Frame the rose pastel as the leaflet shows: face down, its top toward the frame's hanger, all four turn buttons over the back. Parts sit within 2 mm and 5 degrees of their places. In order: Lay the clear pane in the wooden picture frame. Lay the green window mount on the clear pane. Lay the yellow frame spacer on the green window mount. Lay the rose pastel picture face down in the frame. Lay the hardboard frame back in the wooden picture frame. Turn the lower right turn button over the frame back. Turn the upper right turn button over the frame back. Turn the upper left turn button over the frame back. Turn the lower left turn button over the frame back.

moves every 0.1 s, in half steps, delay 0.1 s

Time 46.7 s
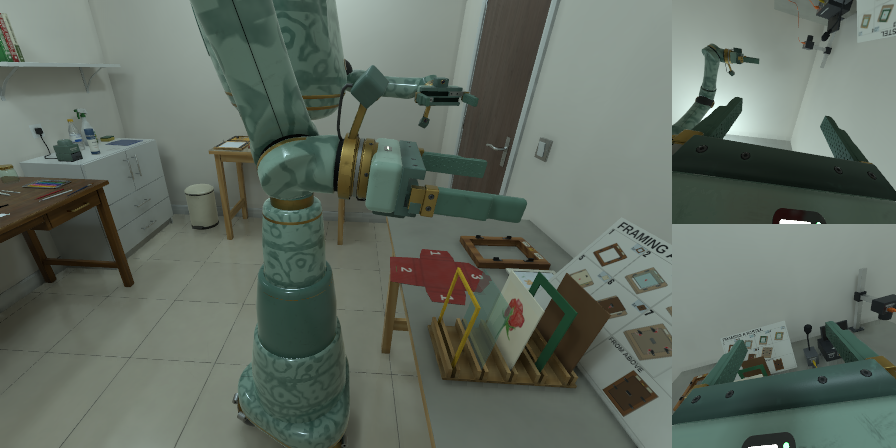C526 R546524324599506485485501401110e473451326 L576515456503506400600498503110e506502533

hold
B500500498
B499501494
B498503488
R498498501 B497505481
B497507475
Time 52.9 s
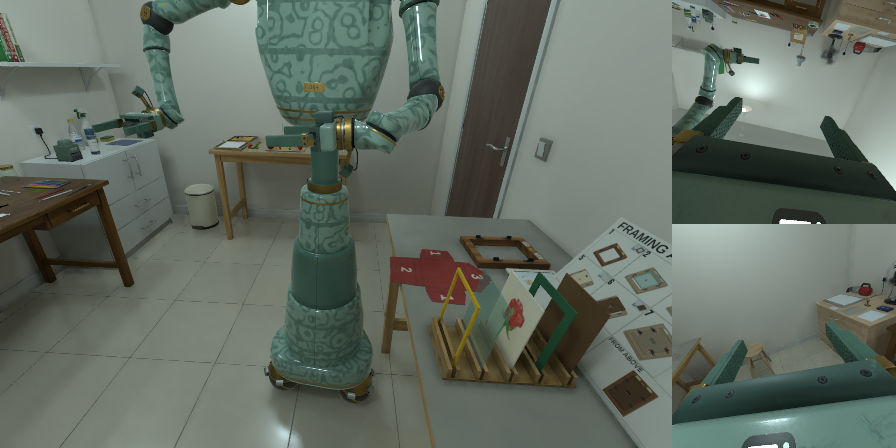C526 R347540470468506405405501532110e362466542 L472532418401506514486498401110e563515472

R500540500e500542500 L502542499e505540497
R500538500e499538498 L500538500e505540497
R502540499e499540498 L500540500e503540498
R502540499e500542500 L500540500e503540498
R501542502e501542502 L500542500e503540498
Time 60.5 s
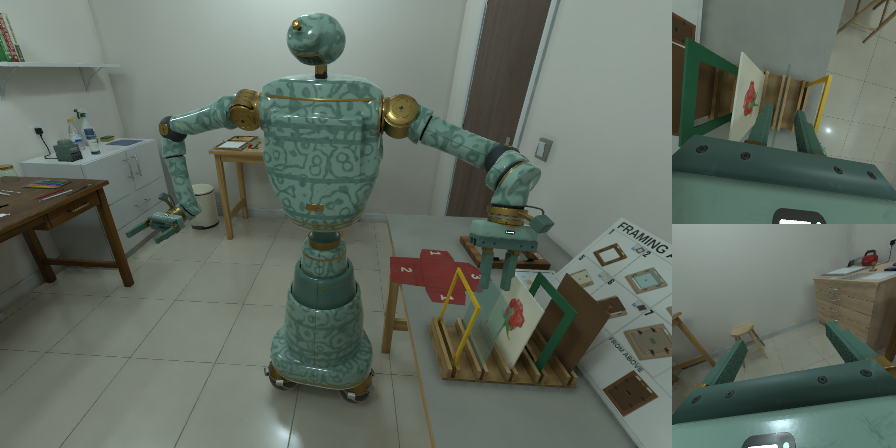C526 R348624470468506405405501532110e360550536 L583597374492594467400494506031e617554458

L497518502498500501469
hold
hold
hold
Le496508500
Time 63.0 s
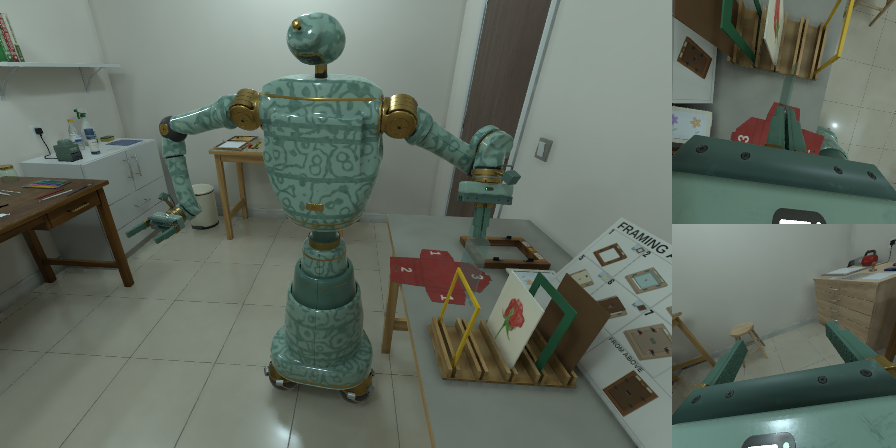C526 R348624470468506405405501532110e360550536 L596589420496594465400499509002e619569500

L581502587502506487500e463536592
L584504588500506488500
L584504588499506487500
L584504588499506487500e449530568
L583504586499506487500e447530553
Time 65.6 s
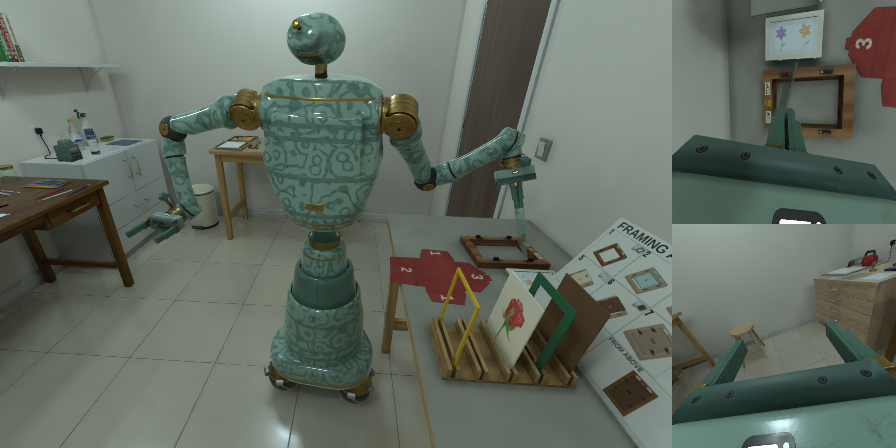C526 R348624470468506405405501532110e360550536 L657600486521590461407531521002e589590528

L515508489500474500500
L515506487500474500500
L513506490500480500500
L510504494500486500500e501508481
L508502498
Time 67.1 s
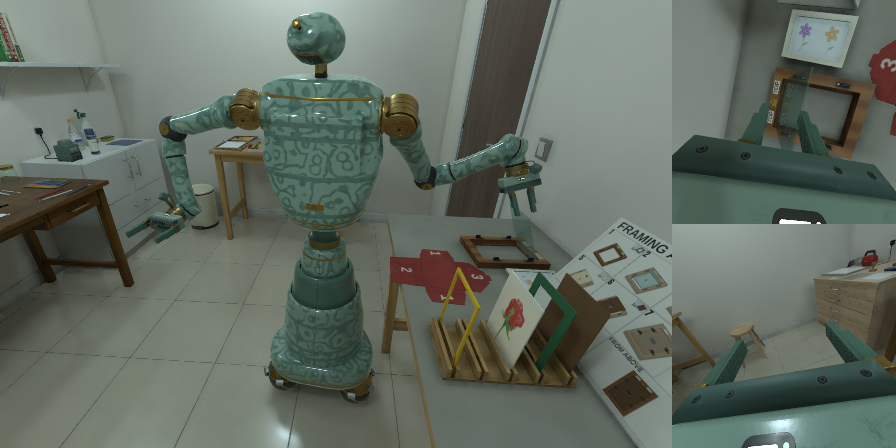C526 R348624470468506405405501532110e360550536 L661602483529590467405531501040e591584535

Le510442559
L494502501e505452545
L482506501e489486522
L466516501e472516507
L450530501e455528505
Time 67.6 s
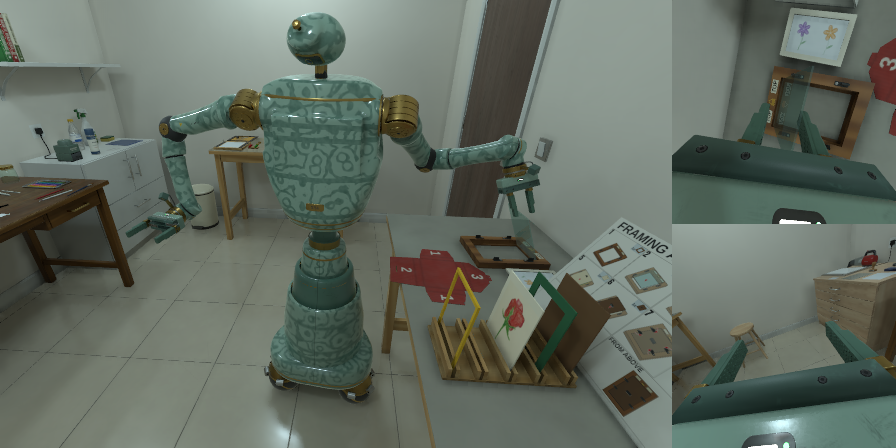C526 R348624470468506405405501532110e360550536 L659604483529590467405531501040e589577545

L440542499e441534506
L441548501e437534503
L444552502e437530503
L447558500e439524502
L454560500
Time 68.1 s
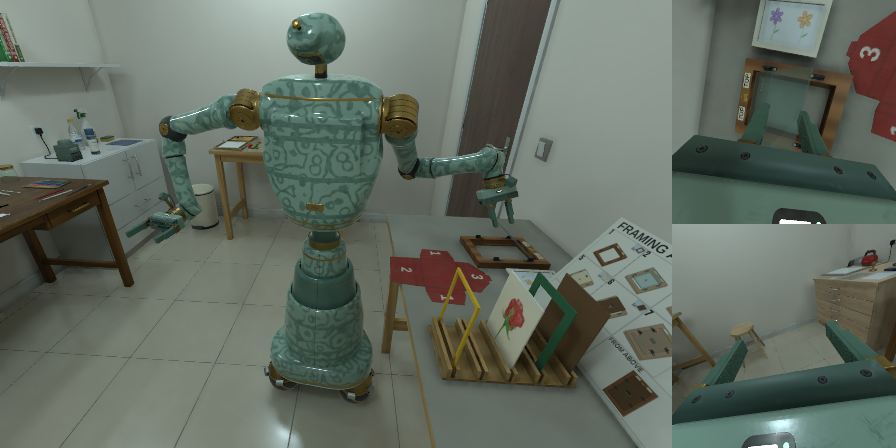C526 R348624470468506405405501532110e360550536 L644616483529590467405531501040e572585546

L463560500
L473554501
L482544501
L488534500
L491520500e481512490
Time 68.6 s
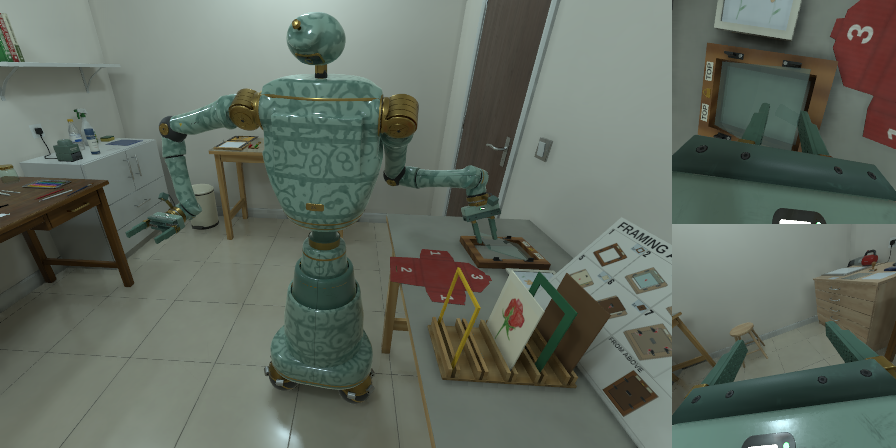C526 R348624470468506405405501532110e360550536 L636629483529590467405531501040e562590543

L491510500
L488504500
L488494500
L489478501
L492468502
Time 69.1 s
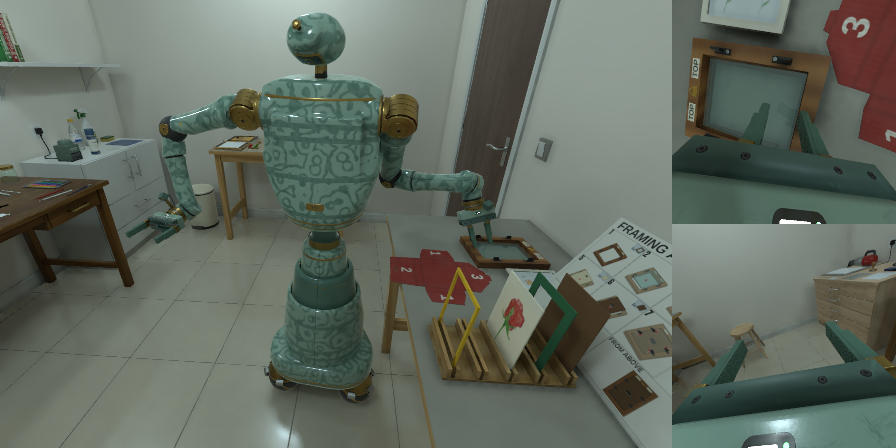C526 R348624470468506405405501532110e360550536 L633632483529590467405531501040e559591542

L494468501
L496474500
L497486499
hold
hold
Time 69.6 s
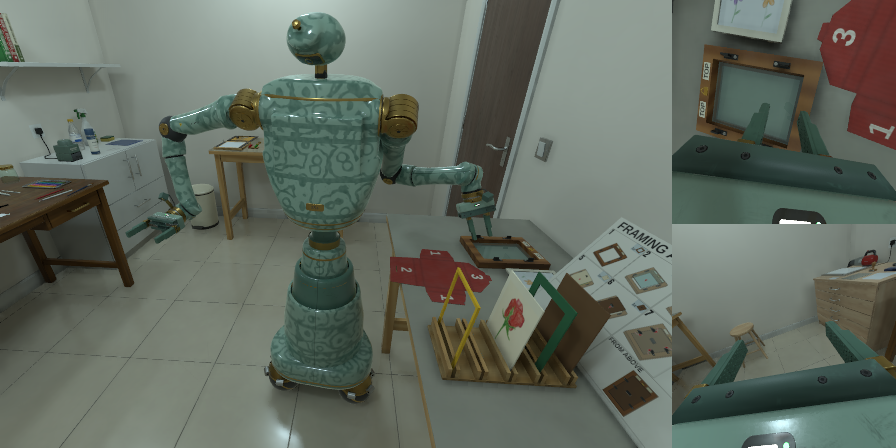C526 R348624470468506405405501532110e360550536 L631625483529590467405531501040e560588545

L498494485499500503500
L495484466e525506488
L489474440501500506500e547508478
L485466417500502509500e574506468
L484460403499502510500e591502458
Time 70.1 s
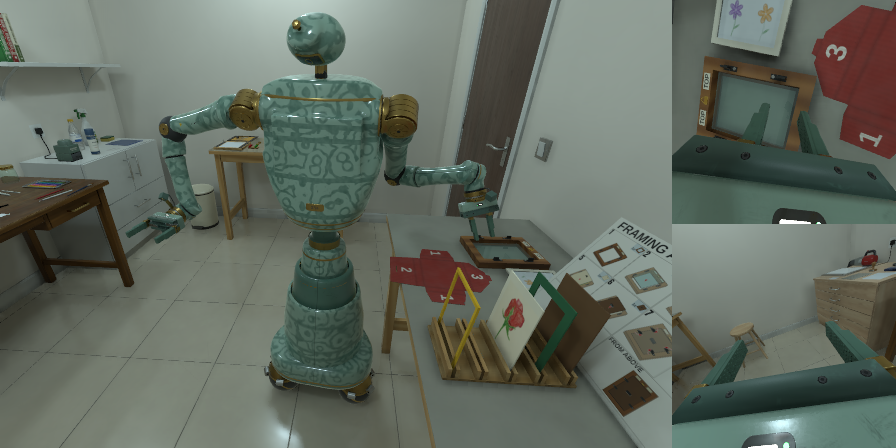C526 R348624470468506405405501532110e360550536 L630622475527590467404529501040e566589543

L483456397500502512500e601496447
L482454395501502511500e607488437
L483456397501502511500e603480430
L480456396500502512500e599472423
L481454393500502512500e594464415
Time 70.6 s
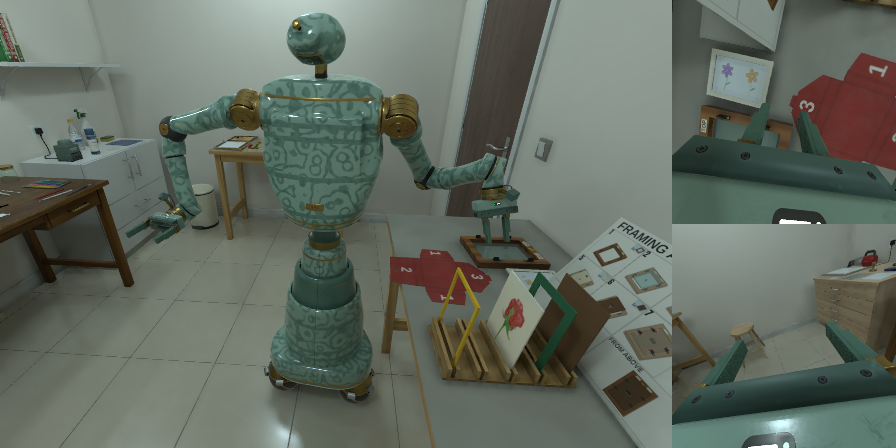C526 R348624470468506405405501532110e360550536 L625609445516593467402518503040e598586524

L482454395499500510500e584458409
L483454397499500510500e573452406
L482454395500502512500e562448403
L482454395500502512500e551444400
L482454395499502510500e542440403
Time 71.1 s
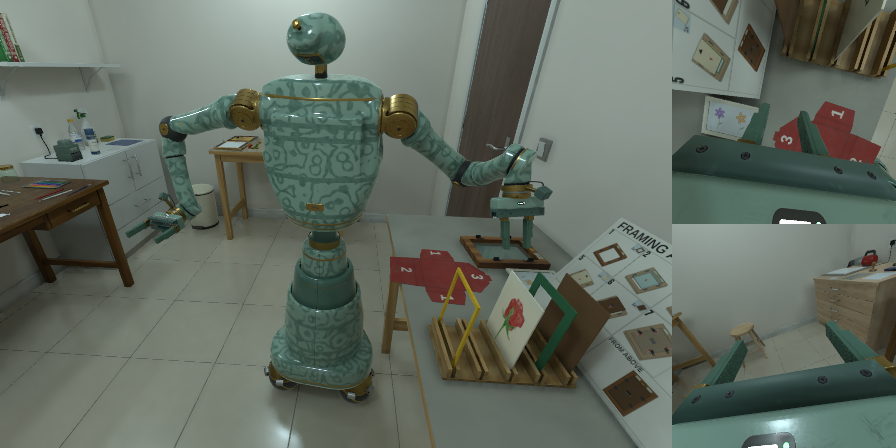C526 R348624470468506405405501532110e360550536 L621597416507594467400508504040e618572498

L481458393497502511500e533434403
L480468392498502513500e523430407
L481478393498500513500e512430408
L486488402499500510500e499446418
L490498409498500508500e484478422
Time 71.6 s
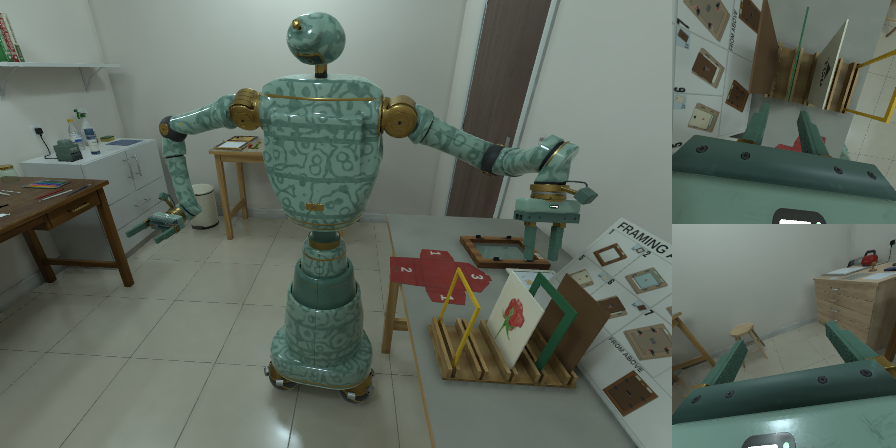C526 R348624470468506405405501532110e360550536 L616589390498595468400499505040e624556477

L490502425497502506500
L488502442497502506500
L489500465
L494500485
hold
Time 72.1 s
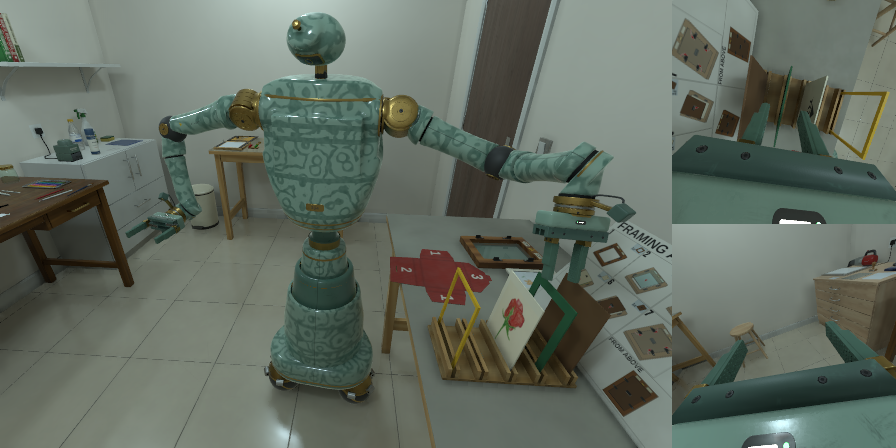C526 R348624470468506405405501532110e360550536 L614589373492594468400494506040e619555461

hold
hold
hold
L496512500498500501497
L493528499498500501491
L491540500
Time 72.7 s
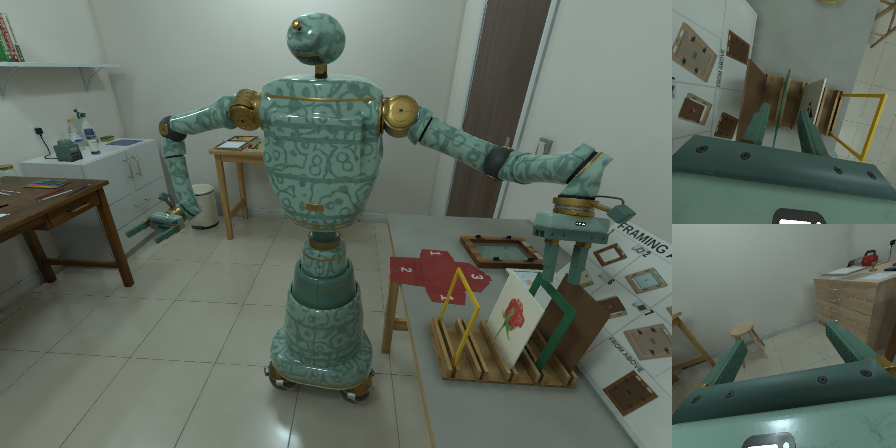C526 R348624470468506405405501532110e360550536 L614590372492594467400494506037e618556461

L489542501
L491532500
L496518500500500500469
hold
L500502500
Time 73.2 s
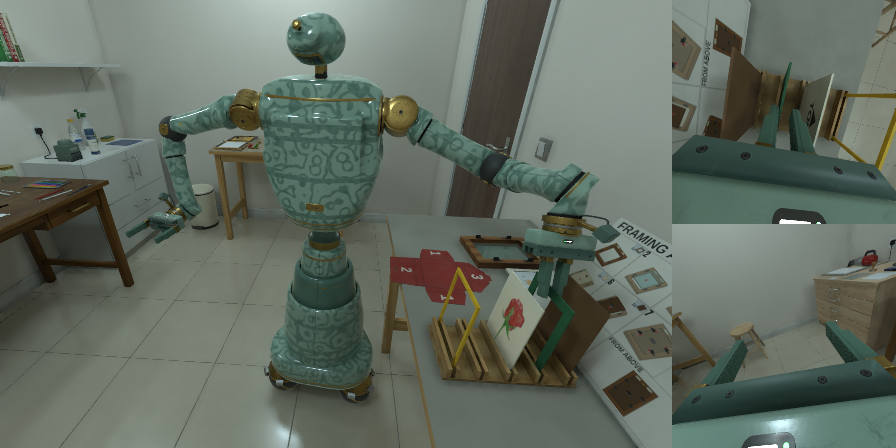C526 R348624470468506405405501532110e360550536 L611599372492594466400493506002e617560462

hold
hold
L500494500
L501486502
L503470505
L503460514
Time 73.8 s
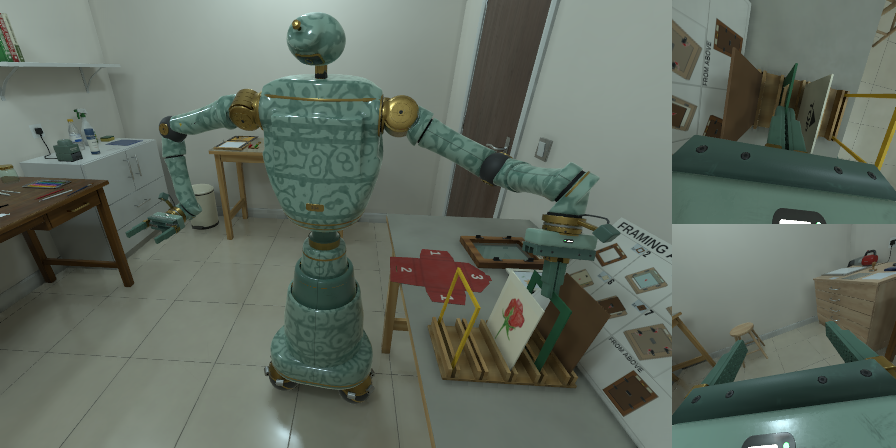C526 R348624470468506405405501532110e360550536 L612597372492594467400494506001e618558462

L505464536
L506472559e534468557
L502482572e526494566
L501490580501502502500e512526569
L504496589e504538576
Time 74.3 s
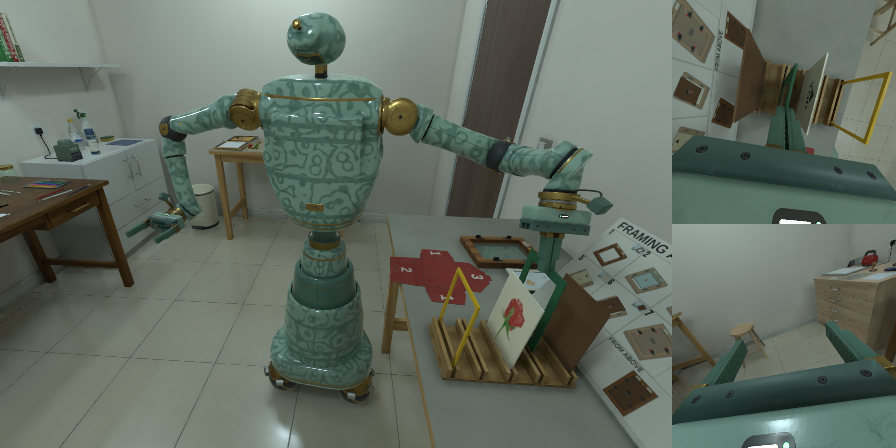C526 R348624470468506405405501532110e360550536 L613589386492594466400494506001e624556476

L511496602
L522496609501502497500
L535500611502504492500
L545502608503504489500
L553504606500506488500
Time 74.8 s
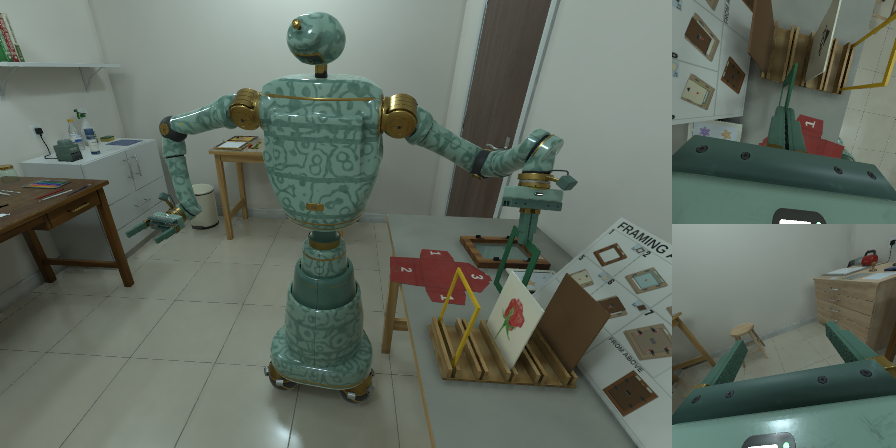C526 R348624470468506405405501532110e360550536 L617588411494594465400496508001e622566496

L557506606499506487500e464540582
L559506605501506486500e458538576
L558506603501508486500e456532568
L558506603499508487500e452530566
L558506603498506485500e450530558
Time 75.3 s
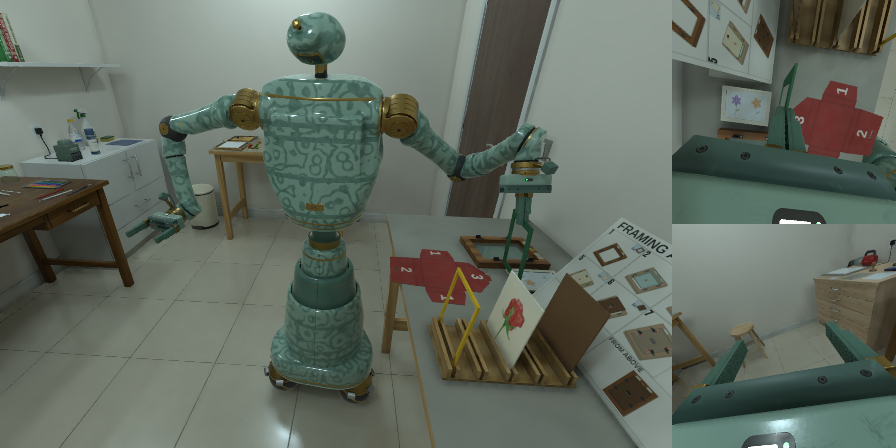C526 R348624470468506405405501532110e360550536 L633590441504593465402510515001e609577520

L558504603498506485500e449528547
L556504604499506487500e451526539
L557506606499506487500e454526528
L558506603498506485500e460522523
L554506596499506487500
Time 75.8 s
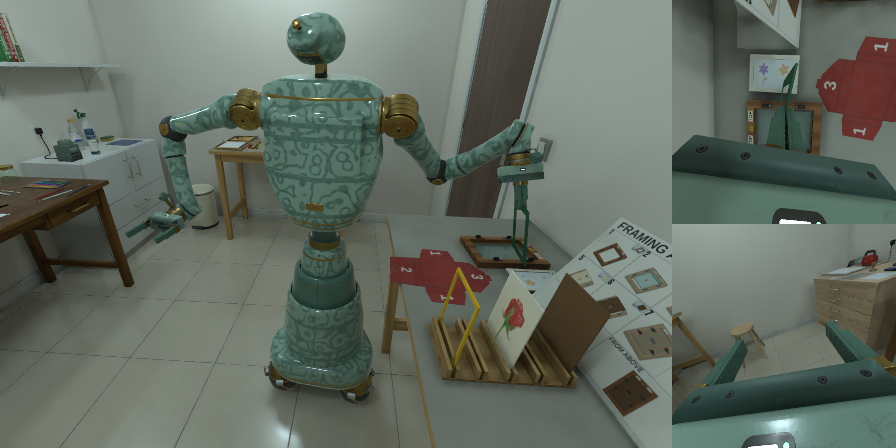C526 R348624470468506405405501532110e360550536 L648591469514591462405523520001e596584530

L545506585499504489500
L534506564500504491500
L520504539
L510502517501500497500
hold
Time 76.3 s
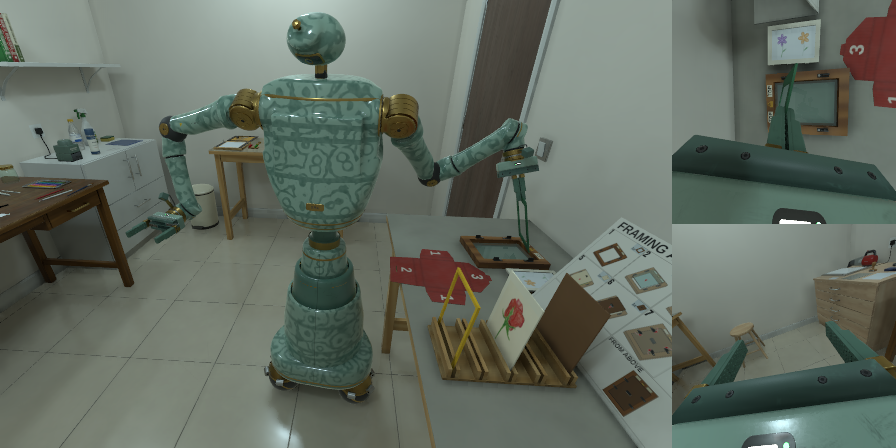C526 R348624470468506405405501532110e360550536 L657592486520590461408530524001e593585531

hold
hold
L499508498
L497516495
L497524495498500501500
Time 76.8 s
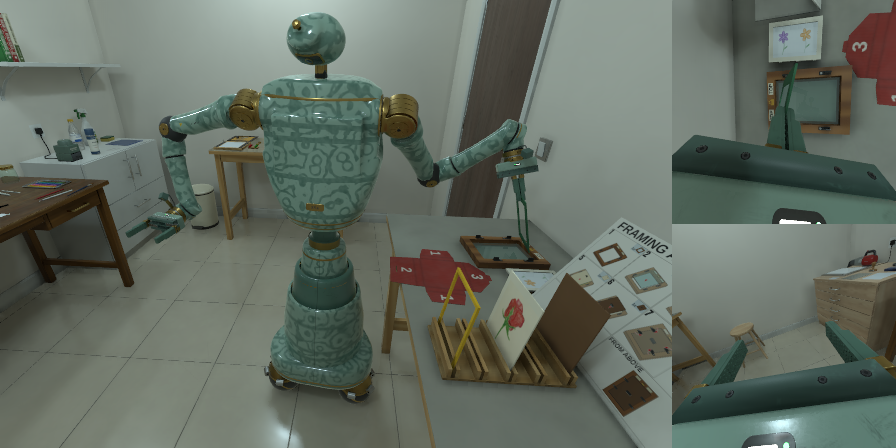C526 R348624470468506405405501532110e360550536 L656594486520590461408531523001e592587530

L498526497
L499524498
L503520496500496500500
L508514493500486500500
L511510491500480500500
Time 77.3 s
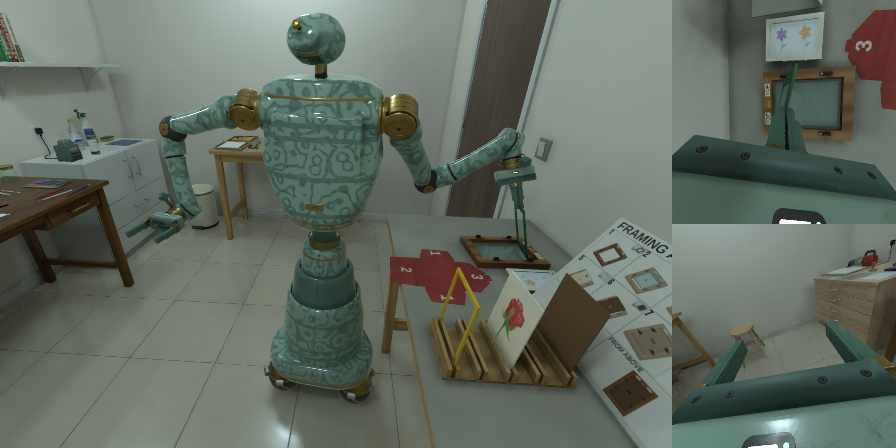C526 R348624470468506405405501532110e360550536 L657599485520590460407530521001e590590527

L515506489499476498500
L516504488501474497500
L514504492500480500500
L510504494500488500500
L506502499500494500500
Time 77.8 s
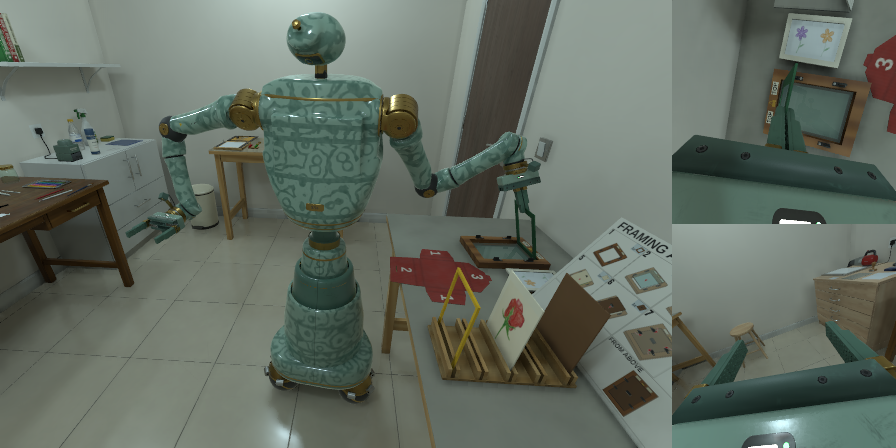C526 R348624470468506405405501532110e360550536 L660601483528590465405531502001e589593522

L503500498500498500539
hold
hold
L501498502
hold
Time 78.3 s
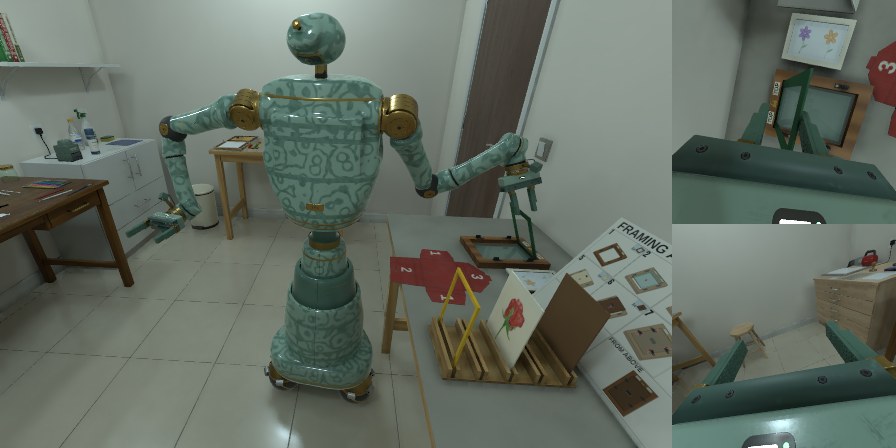C526 R348624470468506405405501532110e360550536 L661601482529590466405531500040e590593521

L500500500e501490522
Le502474549
L498500501e505464562
Le506458563
L498502501e506454559
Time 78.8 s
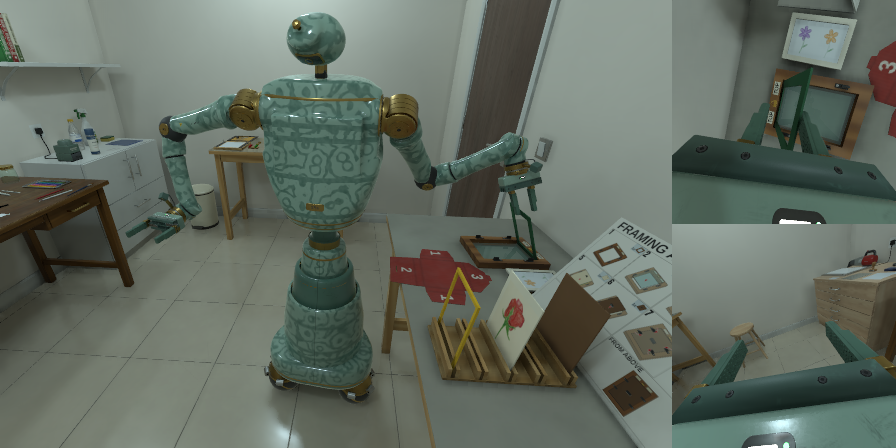C526 R348624470468506405405501532110e360550536 L661601482529590466405531500040e591586533

L493504499e499464547
L480510502e485488527
L464520502e468512513
L445534501e448528506
L438544500e437534503
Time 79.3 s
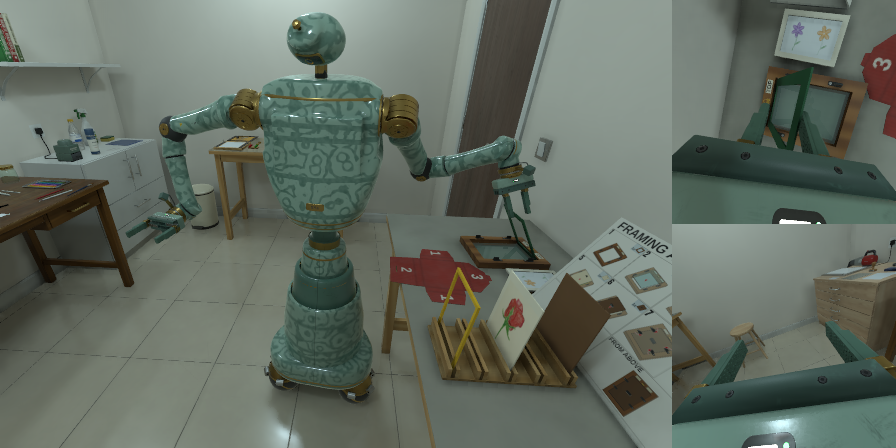C526 R348624470468506405405501532110e360550536 L655605482529589466405531500040e587583540

L440550499e432536497
L445554501e431536491
L450560501e429534485
L458562499e435530482
L465560499e441526481
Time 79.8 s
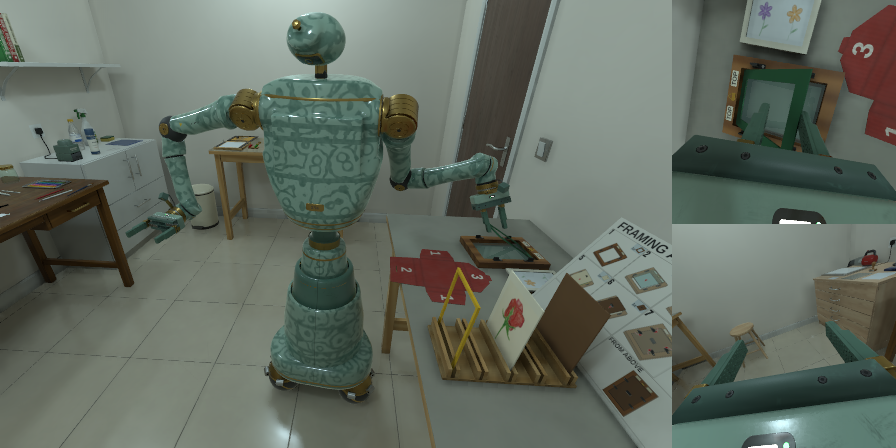C526 R348624470468506405405501532110e360550536 L639621482529589466405531500041e565594537

L475554500e456516488
L482546501e470506496
L489532501e480500502
L491520500e488496507
L491512500e493492513
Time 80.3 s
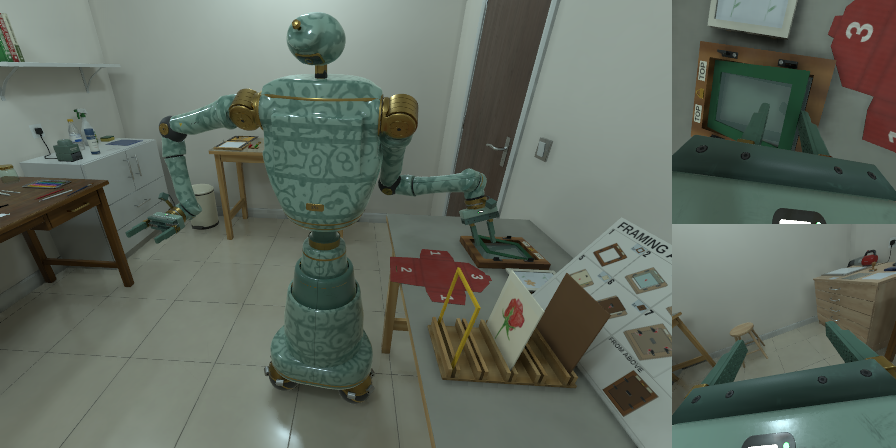C526 R348624470468506405405501532110e360550536 L635632482529589466405531500040e558596536

L489504501e497490515
L489492501e500488516
L489476501e503488517
L491466500e506488515
L493466499e510490513
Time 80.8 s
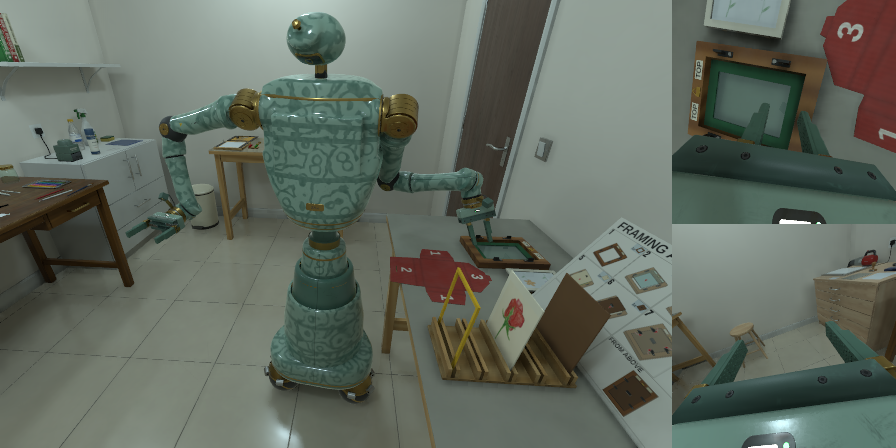C526 R348624470468506405405501532110e360550536 L632629482529590466405531500040e557593540

L497476499e508492509
L498490501e505496504
Le501500502
L500500500
hold
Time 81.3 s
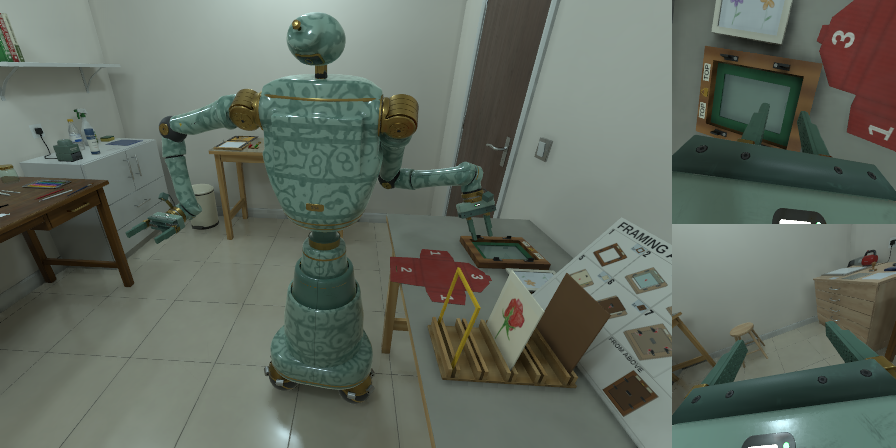C526 R348624470468506405405501532110e360550536 L631625482529590466405531500040e558592542

hold
L493494488499500503500
L483486470
L471476448500500504500e522506485
L457468428500502509500e537510477
L450464416501502511500e554510470
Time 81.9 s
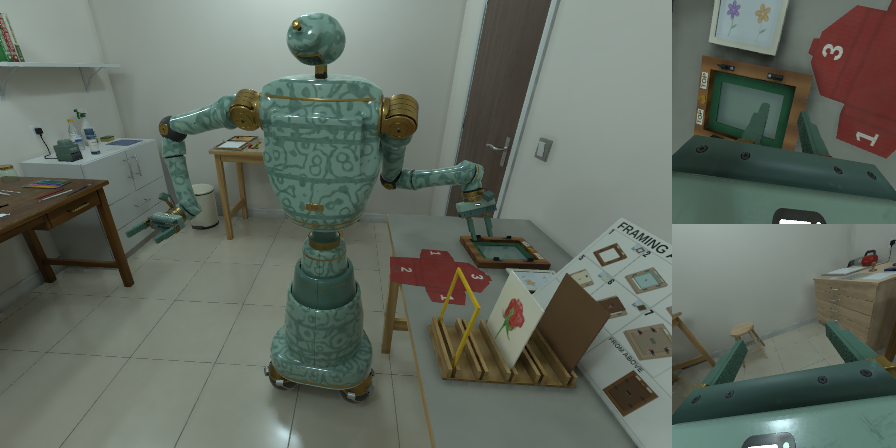C526 R348624470468506405405501532110e360550536 L626621474526590466404528500040e563593539

L447460410500502509500e566508463
L446458409500502509500e577504457
L445458407500502512500e589498445
L445458407500502512500e597490436
L445458407500502512500e603482426
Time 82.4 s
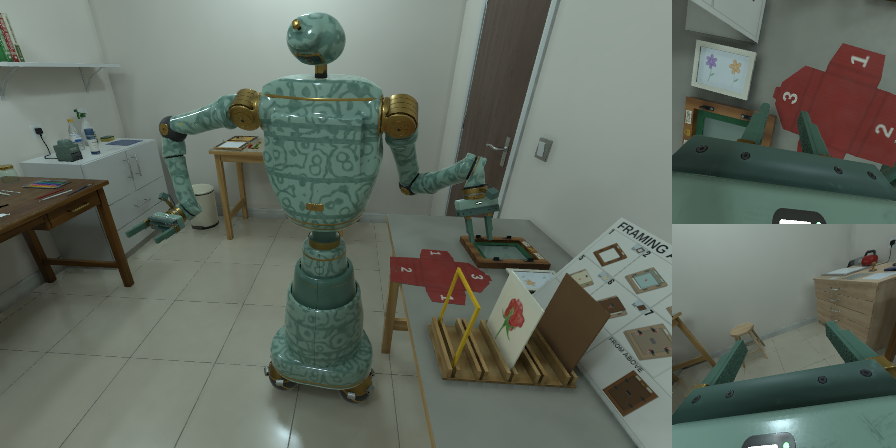C526 R348624470468506405405501532110e360550536 L612611449518592466402519502040e585594526

L445458407500502512500e604470416
L447458406500502512500e598460406
L448460408501502511500e589452397
L445458407501502511500e576446391
L445458407499500510500e561442388
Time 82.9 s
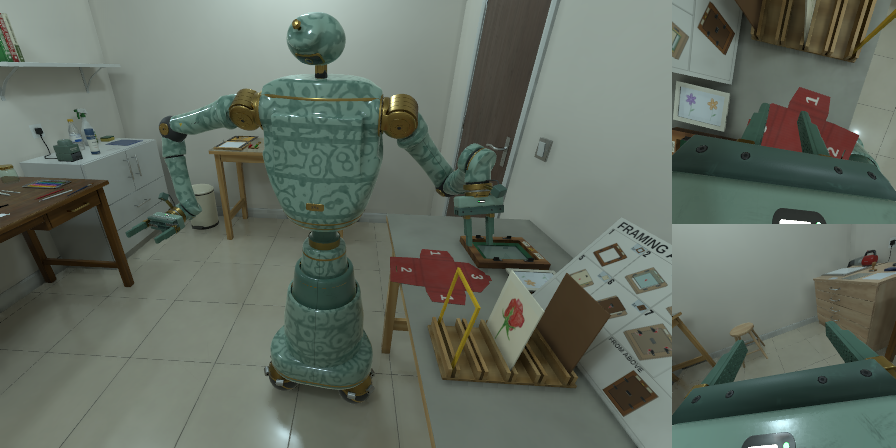C526 R348624470468506405405501532110e360550536 L598600424509594466401511504040e610582500

L445458407499500510500e545442388
L445460407500502512500e527444389
L446462404498502513500e508450392
L446472404498500513500e486470398
L445482402498500513500e465494401
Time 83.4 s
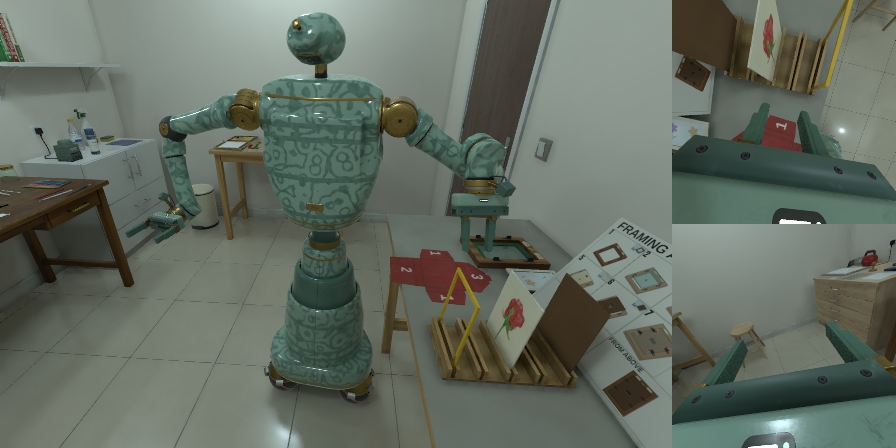C526 R348624470468506405405501532110e360550536 L585590401502594467400503505040e617569476

L445492402498502513500e445514407
L448500412499504510500e437524421
L459502431498502508500
L470500455
L485498478
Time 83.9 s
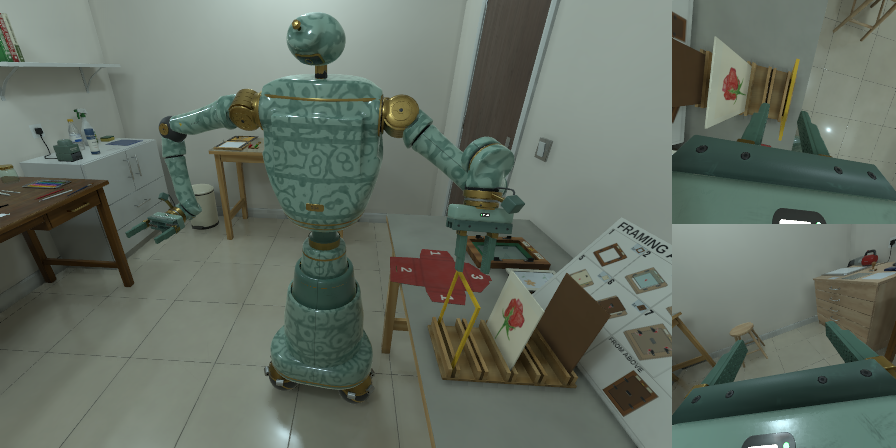C526 R348624470468506405405501532110e360550536 L572589376493594467400495505040e604571451

hold
hold
hold
L496514500499502503496
L494530501499502503491
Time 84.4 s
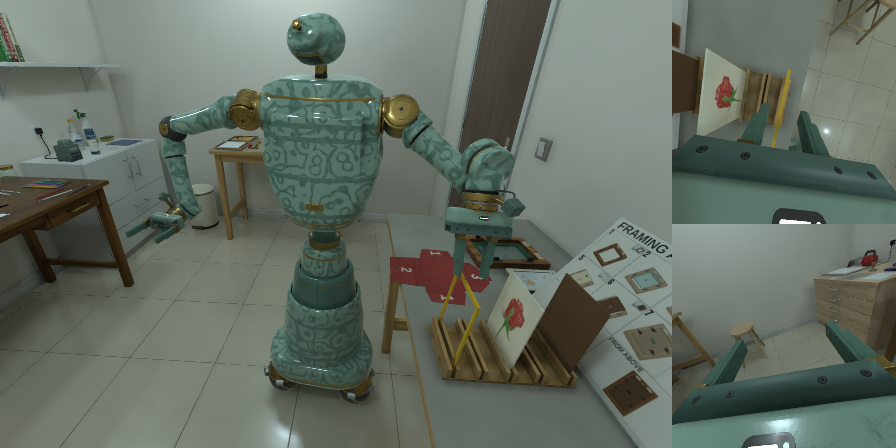C526 R348624470468506405405501532110e360550536 L571588375493594466400494506040e603571451

L492542502501500502500
L489544501e482530513
L491534500
L496518500500500500468
L498508501
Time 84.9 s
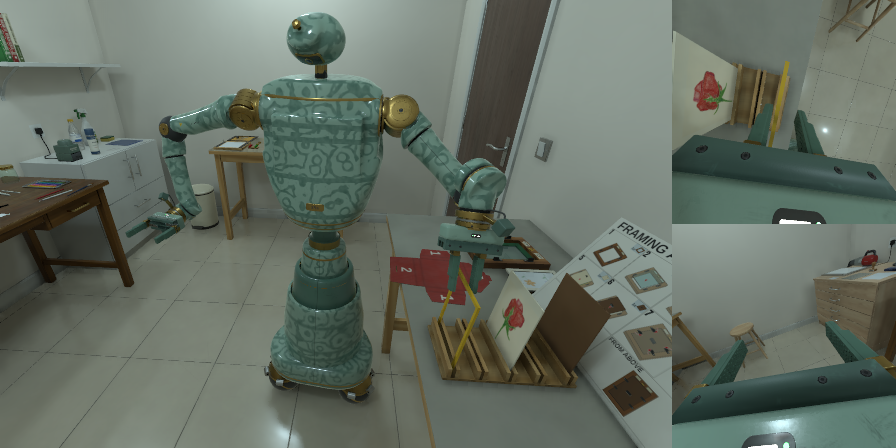C526 R348624470468506405405501532110e360550536 L568598375491594467400493506017e599578454

hold
hold
L500502500
L501496502
L501486502
L503470505
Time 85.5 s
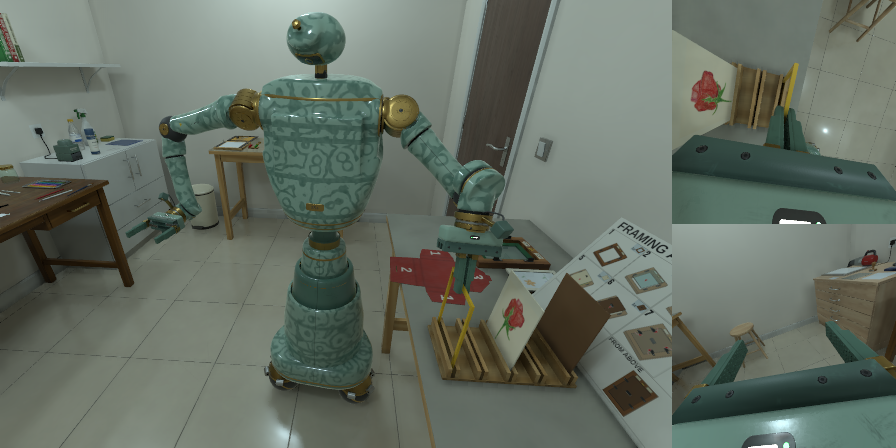C526 R348624470468506405405501532110e360550536 L568598375491594467400493506004e600577454

L504462511
L505464534
L507470561e542480534
L508480587e553482557
L509488605e559478577
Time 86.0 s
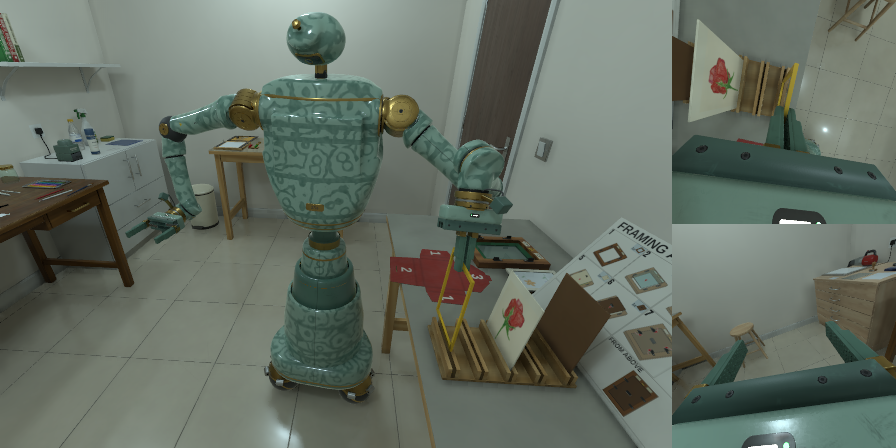C526 R348624470468506405405501532110e360550536 L570589387491594466400493506004e609571460

L514494609e558476587
L522496609502502499500e544482590
L539498602503504496500e530500598
L558500591501504493500e511516604
L574502582501504490500e495528606
